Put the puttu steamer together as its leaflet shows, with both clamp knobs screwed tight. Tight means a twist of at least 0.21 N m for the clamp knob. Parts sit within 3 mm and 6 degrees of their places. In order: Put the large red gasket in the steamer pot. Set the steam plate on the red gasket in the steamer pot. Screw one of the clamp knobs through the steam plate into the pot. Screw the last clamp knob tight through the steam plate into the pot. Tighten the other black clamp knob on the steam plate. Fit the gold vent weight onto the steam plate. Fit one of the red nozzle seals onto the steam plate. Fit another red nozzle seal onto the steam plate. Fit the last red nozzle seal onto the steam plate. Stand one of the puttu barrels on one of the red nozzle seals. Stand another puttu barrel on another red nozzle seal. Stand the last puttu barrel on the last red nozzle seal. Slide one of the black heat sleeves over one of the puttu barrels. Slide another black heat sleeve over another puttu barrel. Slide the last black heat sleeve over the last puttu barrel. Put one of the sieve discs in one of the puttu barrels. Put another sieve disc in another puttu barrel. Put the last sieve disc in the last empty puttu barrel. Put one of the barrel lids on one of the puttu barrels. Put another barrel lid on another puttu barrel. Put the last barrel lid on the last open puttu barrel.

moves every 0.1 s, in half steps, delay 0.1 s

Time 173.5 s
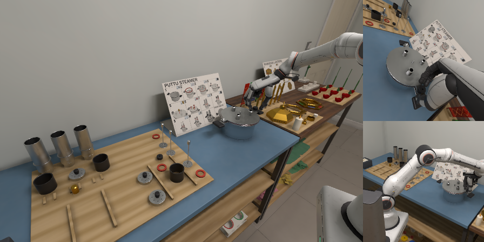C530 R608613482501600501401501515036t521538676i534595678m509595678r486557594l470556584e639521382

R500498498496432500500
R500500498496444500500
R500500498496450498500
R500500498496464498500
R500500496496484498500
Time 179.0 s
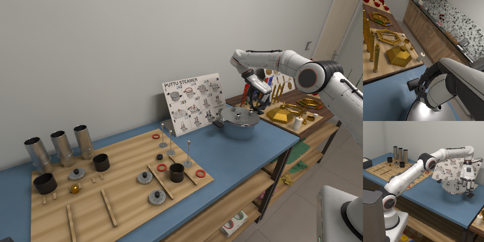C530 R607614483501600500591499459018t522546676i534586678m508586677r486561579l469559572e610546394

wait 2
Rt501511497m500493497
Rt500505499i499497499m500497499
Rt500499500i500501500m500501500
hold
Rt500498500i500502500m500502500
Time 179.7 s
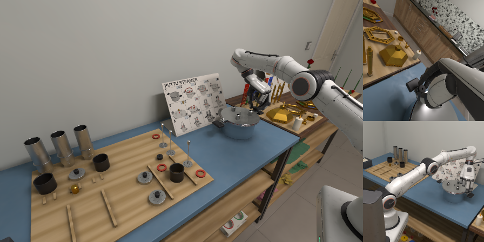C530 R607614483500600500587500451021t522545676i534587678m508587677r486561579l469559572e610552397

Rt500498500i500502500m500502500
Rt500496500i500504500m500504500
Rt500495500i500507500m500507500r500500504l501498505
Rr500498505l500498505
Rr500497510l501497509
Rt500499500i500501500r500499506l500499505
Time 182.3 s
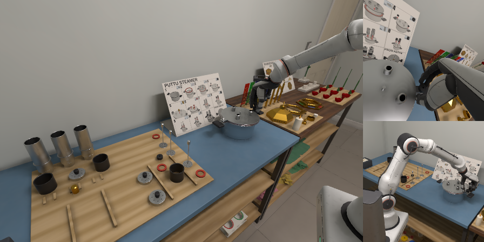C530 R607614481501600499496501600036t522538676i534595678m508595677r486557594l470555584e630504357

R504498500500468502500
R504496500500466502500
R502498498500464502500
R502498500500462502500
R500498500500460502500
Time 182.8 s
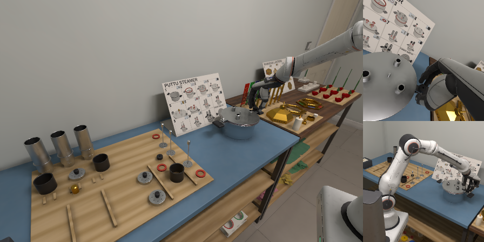C530 R607614481501600499464501593036t522538676i534595678m508595677r486557594l470555584e633504359

R502498500500458504500
R500498500500452504500
R502498500500442502500
R500498500498436502500
R502498500498432502500
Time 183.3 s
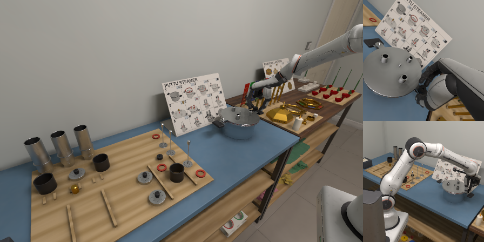C530 R607614481501600500425501566036t522538676i534595678m508595677r486557594l470555584e636508366

R502498500498424502500
R502498500498418502500
R500500500498418502500
R500500500496422500500
R500500500496428500500
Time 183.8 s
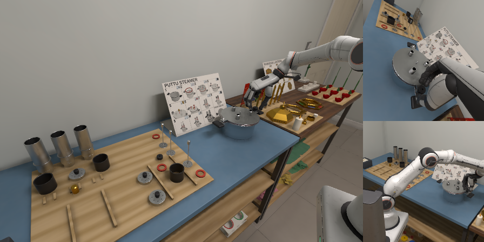C530 R607614482501600501400501499036t522538676i534595678m508595677r486557594l470555584e639523384

R500500498496438500500
R500500498496448500500
R500498498496456498500
R500500498496476498500
hold
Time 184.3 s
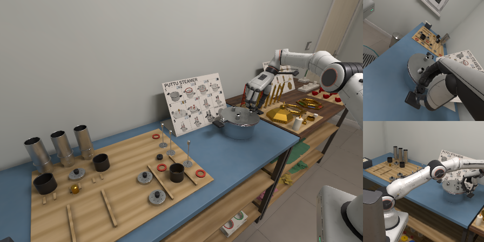C530 R607613483500600501413501450036t522538676i534595678m508595677r486557594l470555584e636545399

hold
hold
hold
hold
Rt500504500i500494500m501494500
Ri500491500m501491500
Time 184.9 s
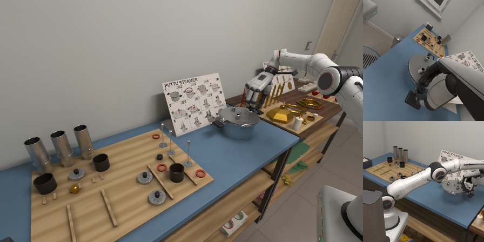C530 R607614482501600500414500449036t522538676i534595678m508595677r486557594l470555584e635549400

Ri500496500m500496500
Rt500503500i500496500m500496500
Rt500503500
hold
R500498496t500503499
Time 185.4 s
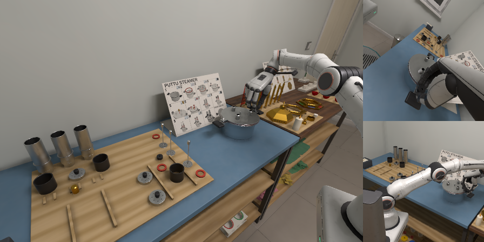C530 R607614482501600500414500450023t522543676i534587678m509587678r486557594l470555584e635549400

Rt501512496i499495498m499495497r500501497l500501497
Rt501515496i499494498m499494497r500500496l501500496
Rt501511497i499496498m500496498r500500496l501501496
R500496496500514500500t501513496i499495498m500495498r500500496l501501496
R500496496500534500500t501516495i499494498m500493498r500500496
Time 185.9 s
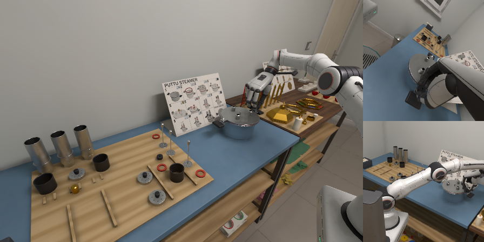C530 R608614482501600500414500450018t522546676i533584677m509585677r486557590l470556581e636549400

R500496494500552502500t502520494i499492498m499492497r500500496l500501497
R500496494502564502500t503523493i498491497m499490496r500501496l500501497
R500496494504572500500t503522493m500491496r499501496l500501497
R500496494504578500500m500490496r499501496l500501497
R500496494504584502500t503520494i499492498m500491497r499501496l500501497
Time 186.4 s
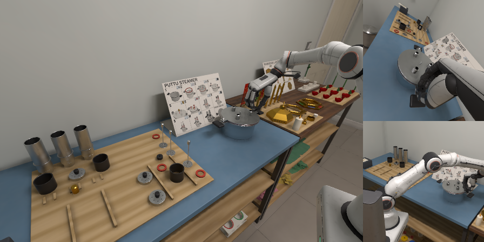C530 R608614482501600498400501496016t521547675i533583677m508585677r486558584l470558576e638528388

R500498494504588502500t503519495
R500498494504588500500t503518495i499493498r500502498l500501498
R500498494504580500500t503516495m500492497r500502499
R500498494504572500500t503514496i499494498m500493497r500502499
R500498494502562498500t502511497i499495498m500494498
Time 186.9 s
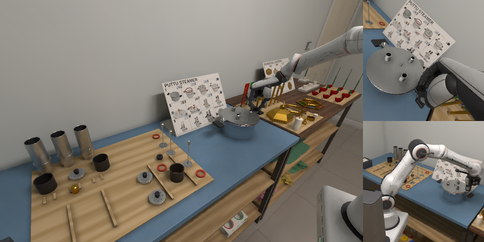C530 R608614482500600498427501569017t521547676i534584677m508586677r486560580l469560572e637510368

R500500494502552498500t502510498r499501499
R500500494502546498500t502509498
R500498494502540498500i499495499
R498500496502536498500t501508498m500494498r500501500
R498500496500532498500t501507498i499495499
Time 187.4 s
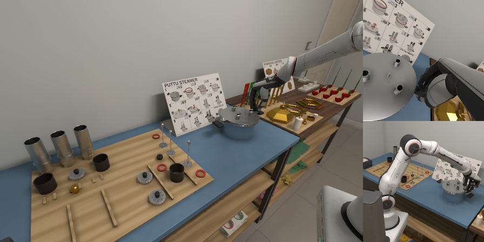C530 R608614482499600499469500595017t522547676i534585677m509586677r485561579l469560572e633504359

R498500496500530498500m500495498
R500500496500532498500t502506499i499496499m500496499
R500500496500534498500t502505499i499497499
R500500496500536498500
R498500496500540498500t501504499
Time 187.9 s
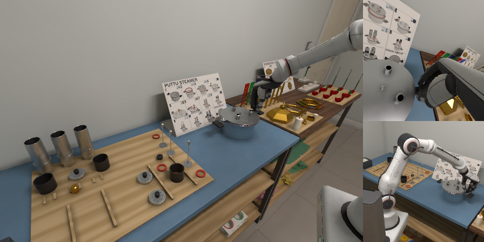C530 R607614482499600500499500600018t521546676i534585678m509587678r486561579l469560572e630504357

R498500496500546498500t501503499i499497499m500497499
R498500496500560498500
R500500498500572498500m500496498l501499501
R500500500498578498500t501504499
R500500500498586498500t501506498i499496498m500495498
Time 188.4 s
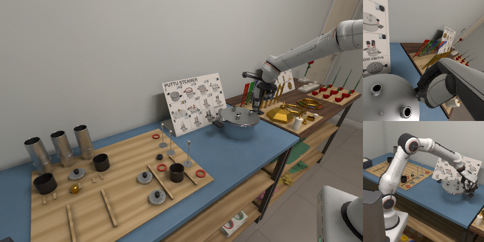C530 R607614482499600500548500588019t522546676i534585678m509587678r486561579l469560572e625506360

R498500498498590498500t501508498i499495499
R498498498498590498500t501509498
R498498500498586498500t501512497i499494498m500494498
R498500500498580498500t501511497
R500498500498574498500t502508498i499496498m500495498
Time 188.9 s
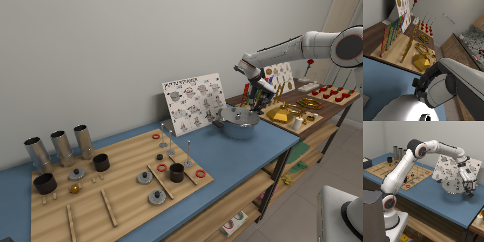C530 R607614482499600501597501524018t521546676i533584678m509586678r486561580l469559573e614520376

R500498500498568500500t502507498
R500498500498562500500i499496499
R500498500498554500500
R500498500498546500500
R500498498500530502500
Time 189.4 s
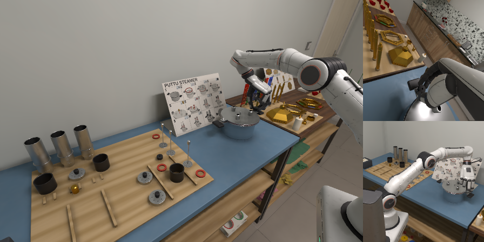C530 R607614483501600500593499463018t521546676i533585678m509587678r486561580l469559573e610543392

hold
hold
R500498496500502500500t501504499i499497499m500496499l500501499
hold
hold
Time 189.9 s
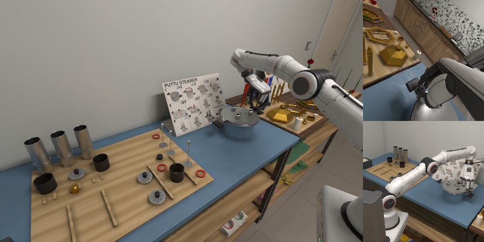C530 R607614483501600501587500451018t522546676i534585678m509586678r486561580l469559572e610551396

hold
Rt500502499i500498499m500498499
Rt499500500i500501500m500501500
Rt500499500
Rt500498500i500502500m500502500
Rt500498500i500502500m500503500
Rt500497500i500503500m500504500
Rt500495500i500508500m500507500r500499502l501497503
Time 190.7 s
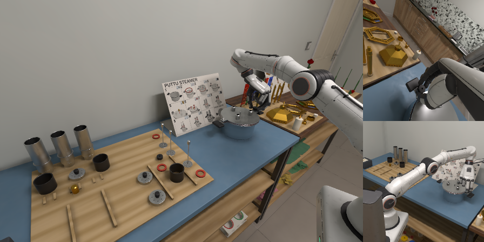C530 R607614483500600500587500451024t522543676i534588678m509589678r486561579l468560572e610552397

Rr500497509l502495506
Rt500497500r500498506l501498506
Rr500498509l501499504
R500480496500498500500r500499507l500501505
R500452496500496500500
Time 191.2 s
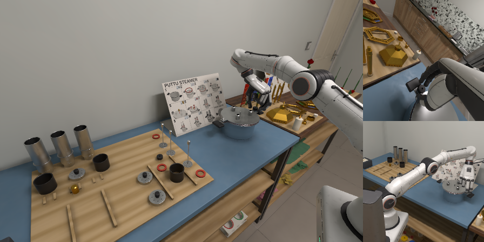C530 R607614483500600500587500451035t521539676i534595678m509595678r486558589l469556579e610552397

R482438484500486500500l500500504
R456444467500474500500r500500501
R431456453500464500500
R417470445500456500500l501499501
R415482443500452500500l501499501
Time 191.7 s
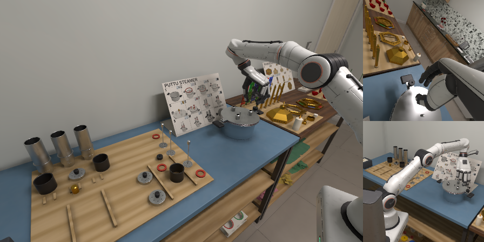C530 R596600476500600500596500472036t521539676i534595678m509595678r486558593l469556583e607537388

R419488445502452500500
R423488449502452500500t500499500
R427490453500450500500
R431490455500450500500
R433492457500450502500
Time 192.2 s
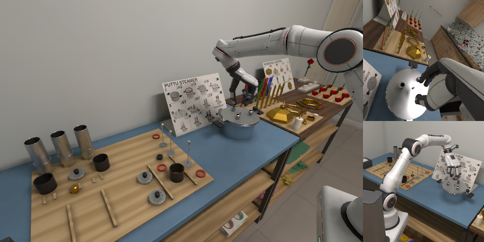C530 R574598462501600500598499519036t521538676i534595678m509595678r486557593l470555584e602519369

R437492459500452502500
R440492461500452502500
R440492461500450502500
R442490461500450502500
R444492463500450502500
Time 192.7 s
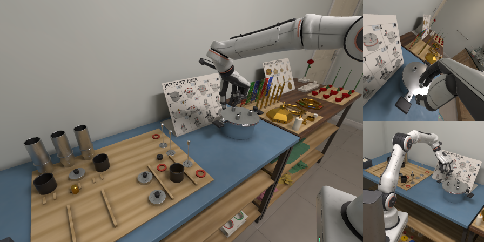C530 R556597451500600500578500562037t521538676i534595678m509595678r486557593l470555584e603510355

R444492465500450502500
R444492465500452502500
R444492465502452502500
R446492465502450502500
R446492467500450502500
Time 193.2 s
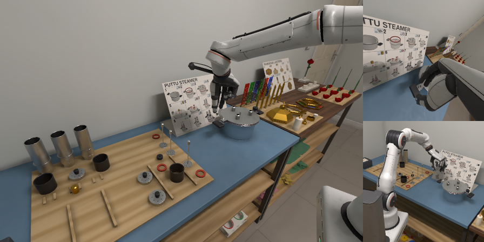C530 R540596442501600500541500591037t521538676i534595678m509595678r486557593l470555584e607504345

R444492465500450502500
R446492465500450502500
R446492467500450502500
R446492467500450502500
R444492467498452504500
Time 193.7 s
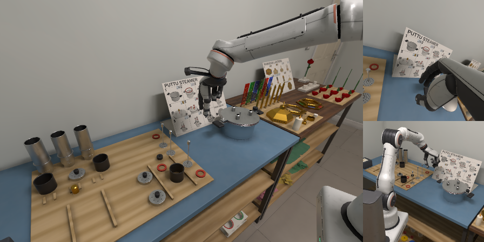C530 R524594432501600500493500600037t521538676i534595678m509595678r486557593l470555584e610501339

R444490465498452504500
R442492465500450502500
R440494463500448502500
R438496463500450504500
R438498465498452504500
